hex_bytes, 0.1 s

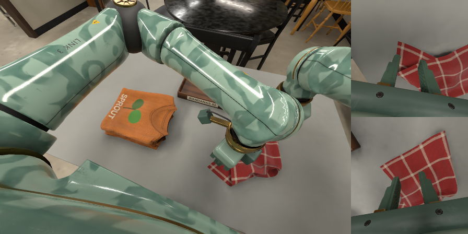R 265 377 211, -1 100 0, 88 1 -48, 34. L 133 379 112, 0 100 0, 74 0 68, 34. Base. Camera 457, 0 84 54, 100 0 0

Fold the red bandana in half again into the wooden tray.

8157B682A8017FC728B157DC7E58238008007DDB12800800800
